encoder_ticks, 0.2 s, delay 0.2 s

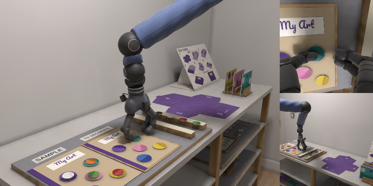R joints 84 74 -115 94 -66 -7 -117, 579 -690 30, -8 -9 -99, -67 -73 12, 47, tips 0 -35 158, 15 34 160, -15 34 160. Torso joints 841. Base. Camera 544 316 495, 4 -96 -28, -100 -4 0
3001,2886,742,3117,1301,1963,718,47,0,-35,158,15,34,160,-15,34,160,841,0,0,2048

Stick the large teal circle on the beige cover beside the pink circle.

2995,2882,740,3111,1306,1963,716,47,0,-36,159,15,34,160,-15,33,160,841,0,0,2048
